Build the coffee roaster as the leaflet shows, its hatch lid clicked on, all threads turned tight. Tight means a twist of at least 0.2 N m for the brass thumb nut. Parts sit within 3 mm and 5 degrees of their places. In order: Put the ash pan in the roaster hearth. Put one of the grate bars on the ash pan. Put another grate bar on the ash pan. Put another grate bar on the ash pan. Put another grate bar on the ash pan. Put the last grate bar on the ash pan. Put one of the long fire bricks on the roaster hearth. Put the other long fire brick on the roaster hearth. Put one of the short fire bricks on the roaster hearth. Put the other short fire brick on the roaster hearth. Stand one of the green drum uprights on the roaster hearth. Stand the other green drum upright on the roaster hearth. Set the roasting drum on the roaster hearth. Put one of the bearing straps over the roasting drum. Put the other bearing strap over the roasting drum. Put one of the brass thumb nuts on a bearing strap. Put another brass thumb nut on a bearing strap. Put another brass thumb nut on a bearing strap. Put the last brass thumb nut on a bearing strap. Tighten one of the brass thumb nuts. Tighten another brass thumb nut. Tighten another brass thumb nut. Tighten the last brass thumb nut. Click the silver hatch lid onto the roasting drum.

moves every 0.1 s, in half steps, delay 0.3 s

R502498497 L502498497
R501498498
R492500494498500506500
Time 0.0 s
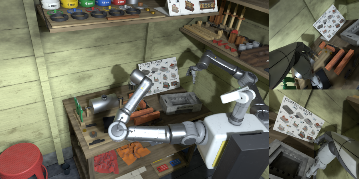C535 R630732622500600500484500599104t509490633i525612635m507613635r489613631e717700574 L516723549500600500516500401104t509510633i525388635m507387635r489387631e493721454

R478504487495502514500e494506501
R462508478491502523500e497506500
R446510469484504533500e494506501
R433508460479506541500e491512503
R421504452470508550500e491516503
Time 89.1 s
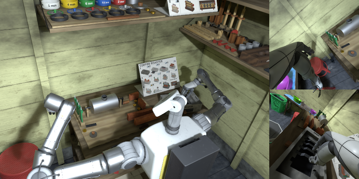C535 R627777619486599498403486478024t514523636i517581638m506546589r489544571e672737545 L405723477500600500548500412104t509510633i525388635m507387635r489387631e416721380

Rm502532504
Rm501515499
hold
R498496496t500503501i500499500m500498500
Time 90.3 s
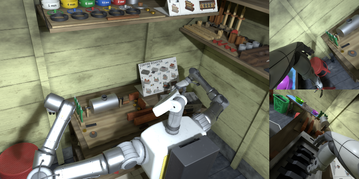C535 R603774616490599497405489471073t511507634i525597635m506594635r489544571e665738550 L405723477500600500548500412104t509510633i525388635m507387635r489387631e416721380

R375500483502490497500t502510500i500489500m500489500
R373500482502490497500t501508500i500490500m500495500
R373500482502490497500t500502500i500495500m500496500
R376500482502490497500t500502500i500496500
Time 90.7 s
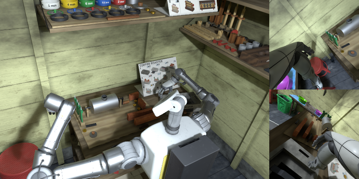C535 R579774614494600498407494465049t513518634i525585635m506582635r489544571e654741556 L405723477500600500548500412104t509510633i525388635m507387635r489387631e416721380

R384502485502490497500t500499500i500499500m500499500
R391506485502490497500t500505499i500497499m500497499r500500499e409498522
R416514488504492498500t500501500i500499500m501500500r500500501
R447520492503496500500t500501500i500499500m500499500
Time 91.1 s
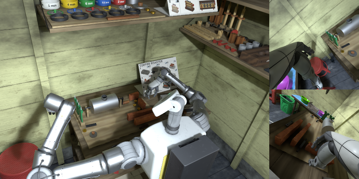C535 R551775610498600498410497457038t514523634i525578635m506577635r489544571e635744564 L405723477500600500548500412104t509510633i525388635m507387635r489387631e416721380

R476514496t500504500i500497500m500498500r500500499
R497504498502500501500t500499500i500501500m500501500r499500500
R504500498t500499500i500501500r500500501
Rr500500501
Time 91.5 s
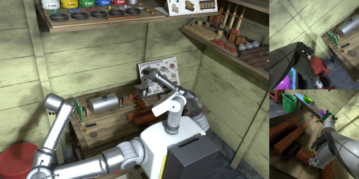C535 R534778608500600500412500453035t514525634i525576635m507576635r489543571e620744567 L405724477500600500548500412104t509510633i525388635m507387635r489387631e416721380

hold
hold
hold
hold
R506498499
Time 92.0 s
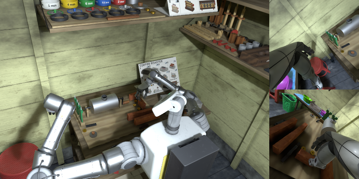C535 R534779608500600500412500453036t514525634i525576635m507577635r489544572e619745567 L405723477500600500548500412104t509510633i525388635m507387635r489387631e416721380

hold
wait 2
R503514500
R504528501498498499500
R504534501
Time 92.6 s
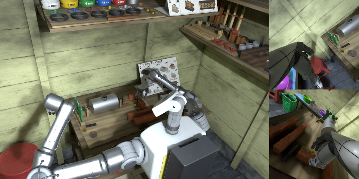C535 R535779608500600500412500453036t514525634i525576635m507577635r489544572e619745567 L405723477500600500548500412104t509510633i525388635m507387635r489387631e416721380

R503530500
R503524500
R503516500
R503508500
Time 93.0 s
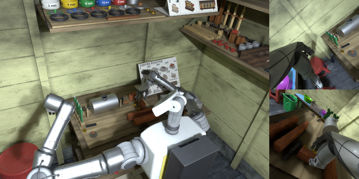C535 R535785609500600499412500452036t514525634i525576635m507577635r489544572e619748566 L405723477500600500548500412104t509510633i525388635m507387635r489387631e416721380

hold
hold
hold
hold
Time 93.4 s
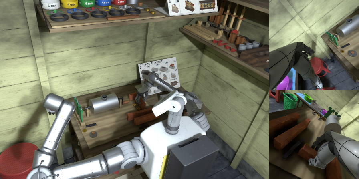C535 R535788609500600499412500452036t514525634i525576635m507577635r489544572e618749566 L405723477500600500548500412104t509510633i525388635m507387635r489387631e416721380

Rt500501500i500499500m500499500
Rt501504500i500496500m500496500
hold
Ri500496500m500496500
Rt500503500i500496500m500496500
Ri500496500m500496500
Ri500496500m500496500
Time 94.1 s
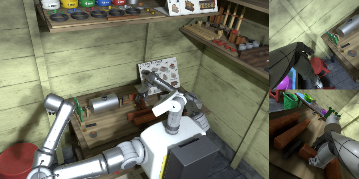C535 R535788609500600499412500452029t515528634i525573635m507574635r489544572e618749566 L405723477500600500548500412104t509510633i525388635m507387635r489387631e416721380

Rt500503500i500501500m500496500
Ri500501500m500495500
Ri500497499m500499499r500500499
Rt500508498i499494499m500497498r500500497
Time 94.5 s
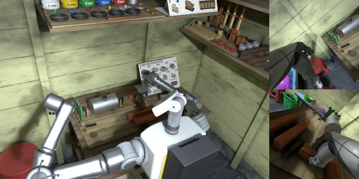C535 R535788609500600499412500452023t515530634i526569636m507569635r489544572e618749566 L405723477500600500548500412104t509510633i525388635m507387635r489387631e416721380

Rt501514496i499492498m500495497
R503496500t501513497r500500497
R505480506t501513497i499493498m499493498r500500497
R510464517t501513497r500500497
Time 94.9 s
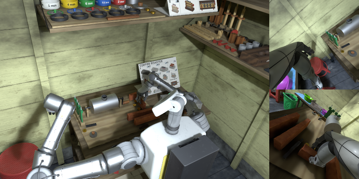C535 R535788609500600499412500452021t515531634i525568635m507568635r489544569e618749566 L405723477500600500548500412104t509510633i525388635m507387635r489387631e416721380

R517468539502502501500t501513496r500500497
R523484558t501513496r500501497
R520506545t501513496r500501497
R510520524t501513496r500501497
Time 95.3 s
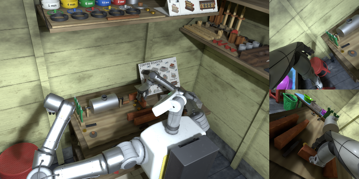C535 R536784612500600499412500452021t515531634i525568635m506568635r489544566e618747567 L405723477500600500548500412104t509510633i525388635m507387635r489387631e416721380

R505516506t500513496r500501497
R504502501t500513496
Rt500513496r500501499
Rt500513497r500501499
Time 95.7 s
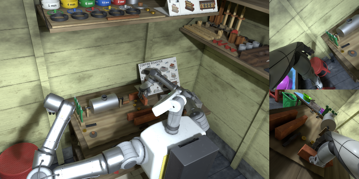C535 R539786620500600500412500453021t515531634i525568635m506568635r489545562e613744568 L405723477500600500548500412104t509510633i525388635m507387635r489387631e416721380

R501498498t500513497
R502500497498498499500t500513497
R505502496500496497500t500513496
R505504496t500513496
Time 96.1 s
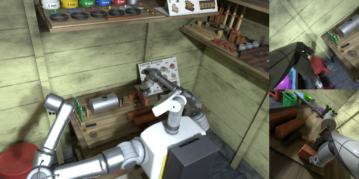C535 R539786620500600500412500453021t515531634i525568635m506568635r489546560e614744568 L405723477500600500548500412104t509510633i525388635m507387635r489387631e416721380

R502504497t500513496
R501502498t500513496
R501502498t500513496
Rt500513496
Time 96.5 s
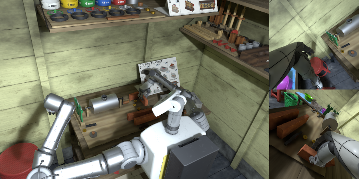C535 R540788620501600500413501451021t515531634i525568635m506568635r489546560e613744568 L405723477500600500548500412104t509510633i525388635m507387635r489387631e416721380

Rt500513497
Rt500513497
Rt499513497
Rt500510497i500495499m500496498
Rt500504499i500499500m500499500
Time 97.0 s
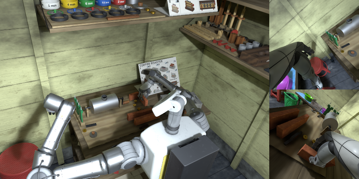C535 R540788620501600500413501451021t515531634i525568635m506567635r489546560e613744568 L405723477500600500548500412104t509510633i525388635m507387635r489387631e416721380

Rt500500499i500501500m500501500
R503498500t500499500
R503492500i500501500m500501500
R501472498i500502500m500501500
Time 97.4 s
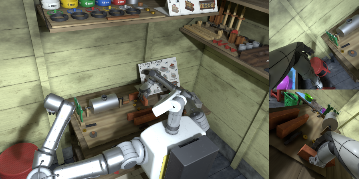C535 R540788620501600500413501451022t515530634i526568635m506568635r489546560e613744568 L405723477500600500548500412104t509510633i525388635m507387635r489387631e416721380

R502456497t500498500i500503500m500503500
R502464497t499495500i500506500m500507500r500499503
Rt499496500i500506500r500498506
R503498500497500500500t500498500r500497507
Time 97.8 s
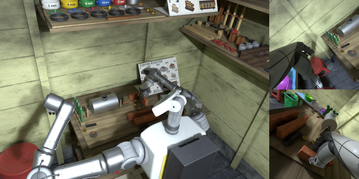C535 R540784620501600500413501451025t515528634i525570635m506569635r489546560e613743568 L405723477500600500548500412104t509510633i525388635m507387635r489387631e416721380

Rm500502500r500498507
R503500500500500500500r500499505
hold
Rt499497501i499506501m500496498
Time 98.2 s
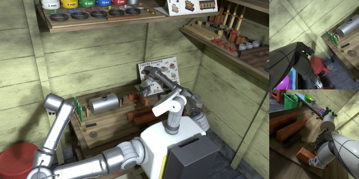C535 R540781620501600499413500451035t514525634i525576635m506576635r489543567e613741569 L405723477500600500548500412104t509510633i525388635m507387635r489387631e416721380

Rt497486503i497517503m499482486
Rt496475501i496528501m499472466r500500501
Rt495472498i494528498m500476456
Rt497478496i494519496m501489465
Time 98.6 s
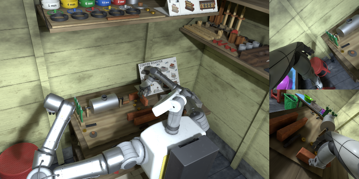C535 R540781620501600499413501451040t514520635i524583637m506570631r489543570e613742569 L405723477500600500548500412104t509510633i525388635m507387635r489387631e416721380

Ri495509497m501498479
Rt499495499m501500491
Ri499501500m500500495
hold
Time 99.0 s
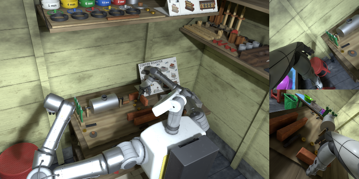C535 R540781620501600499413501451071t509492633i517611634m506547585r489543571e613742569 L405723477500600500548500412104t509510633i525388635m507387635r489387631e416721380

Rm500500499
Rt501503501i500495502
R502496497500504500500t501507501i500492501
R503492492501508498500t502510501i500489501
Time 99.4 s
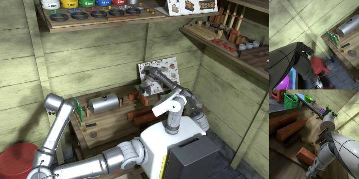C535 R540782620501600499413501451074t509490633i516613634m506547580r489543571e613742569 L405723477500600500548500412104t509510633i525388635m507387635r489387631e416721380

R502492490501512498500t502511500i500490500
R501492491501514498500t502510500i500490500
R501492491501514498500t502509500i500490500
R502492490502516497500t502510500i500489500
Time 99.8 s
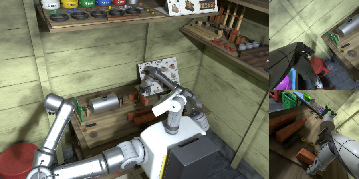C535 R540781619503600499410502456057t510500634i516600636m507547580r489543571e615742568 L405723477500600500548500412104t509510633i525388635m507387635r489387631e416721380

R502494487502520497500t502511500i500489500e524500497
R503496485501522496500t502510500i500489500
R503498485501524496500t502510500i500489500
R501500484501526496500t502508500i500489500
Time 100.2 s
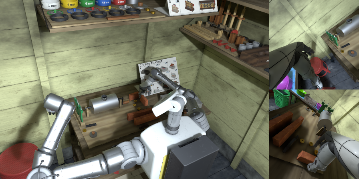C535 R540779617505600500406505466041t512511634i516589636m507547580r489543571e619743568 L405723477500600500548500412104t509510633i525388635m507387635r489387631e416721380

R501500484502528494500t501507500i500489500
R501500484502528494500t501507500i499494500
R501500484501528496500t502509500i500495499
R503500482501528496500t500501500i500495499
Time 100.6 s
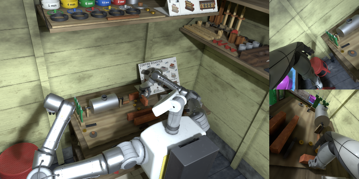C535 R540779614509600500402509485023t514522634i517576636m507547580r489543571e625744566 L405723477500600500548500412104t509510633i525388635m507387635r489387631e416721380

R503500482500528493500t500499500i500499500
R503500482500530493500t500501500i500499500
R501500484499532494500t501504500
R503502482499532494500t501505500
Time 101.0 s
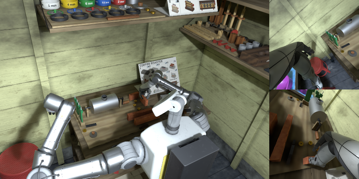C535 R540780610514599498401514509014t515527634i517568635m507547580r489543571e629745565 L405723477500600500548500412104t509510633i525388635m507387635r489387631e416721380

R503504482497532493500t500503499i500496499
R501504481497534493500t500499500i500501500
R502504480497536493500t500501500i499500500
R502504480496536492500t500506499i500496499m500500499r500501499
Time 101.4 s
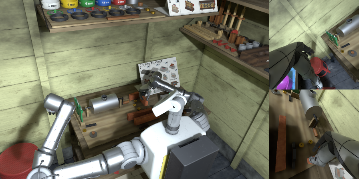C535 R540780607518598493407519533010t515532634i517568635m507547580r489543571e631747564 L405723477500600500548500412104t509510633i525388635m507387635r489387631e416721380

R503504478496538492500t501512497i502490497m500500496r500500497
R503504478496540492500t500499500i500502500m500500499r500500499
R503506478494542491500t499496501i499505501m500500501r500500501
R503506478493544493500
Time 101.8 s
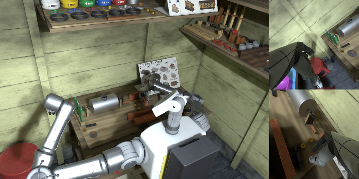C535 R541781603520597486419524553006t516534633i517566635m507547580r489544571e631748564 L405723477500600500548500412104t509510633i525388635m507387635r489387631e416721380

R504508476493544493500i499502501
R504512476492544494500
R504514481493540495500
R504518483493532495500
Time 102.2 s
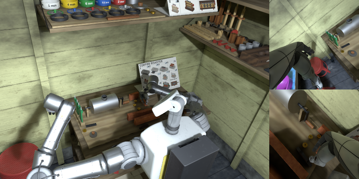C535 R541783597518595473445532577009t516533634i516568635m507547580r489544571e628751563 L405723477500600500548500412104t509510633i525388635m507387635r489387631e416721380

R504514488495520497500
R503506495
hold
hold
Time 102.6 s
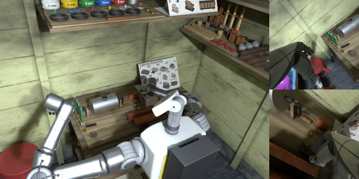C535 R541787593514593465466537586009t516533634i516568635m507547580r489544571e626754563 L405723477500600500548500412104t509510633i525388635m507387635r489387631e416721380

R504512501
R506526502
R506532502
R504530501
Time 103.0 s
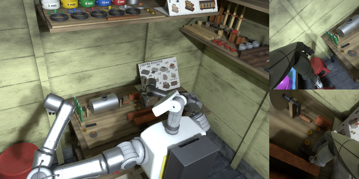C535 R541788593514593465467538587009t516533634i516568635m507547580r489544571e626754562 L405723477500600500548500412104t509510633i525388635m507387635r489387631e416721380

R503524500
R501514498
R501506498
hold
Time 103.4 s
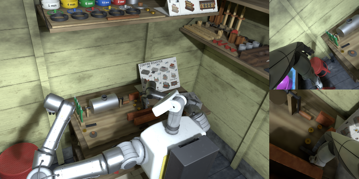C535 R542794593514593465467538586009t516533634i516568635m507547580r489544571e627757561 L405723477500600500548500412104t509510633i525388635m507387635r489387631e416721380

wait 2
Rt500503500i500497500
Rt501504500i501495500
Rt501504500
Rt501504500i501495500
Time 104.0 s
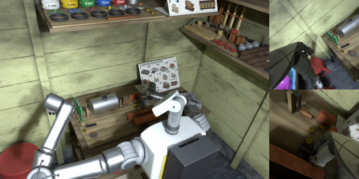C535 R542795593514593465467538586008t516533634i516568635m507547580r489544571e627758561 L405723477500600500548500412104t509510633i525388635m507387635r489387631e416721380

Rt500499500i500495500
Rt500503499i500496499
Rt501507498i501493497m500500498r500500498
Rt501513496i502491496m500500496r500500497
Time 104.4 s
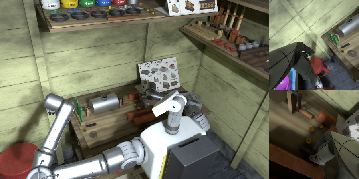C535 R542795593514593465467538586003t516536634i517563636m507547580r489544571e627758561 L405723477500600500548500412104t509510633i525388635m507387635r489387631e416721380

R503482500t501511497r500500497
R503454500t501511497i502491497m500500497r500500497
R503422500t500509498i501490497m500500497r500500497
R507396500502502501500t500509498m500500497r500500497e505424528
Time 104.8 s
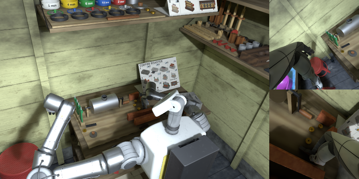C535 R542794593514593465467538586000t517538633i518562635m507547577r489544568e627757561 L405723477500600500548500412104t509510633i525388635m507387635r489387631e416721380

R510380502502504501500t500509497m500500497r500501497e518386534
R517376504500506500500t500509497m500500497r500501497e518374530
R524378504500510500500t501509497m500500497r500501497e521378519
R531380507500514500500t500509497m500500497r500501497e523384509
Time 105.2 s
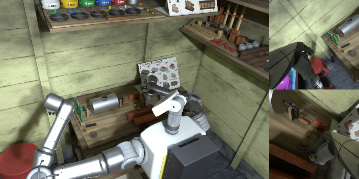C535 R543774594513593466468536587000t517538634i517562635m507547573r489544565e628742566 L405723477500600500548500412104t509510633i525388635m507387635r489387631e416721380

R541382511502520501500t500509497m500500497e528390498 Le499498502
R551384514503526502500t500509497m500501497r500501498e537400489
R565396516503530502500t500509497r500501499e543408481
R577406519504538501500t500509497e547420474
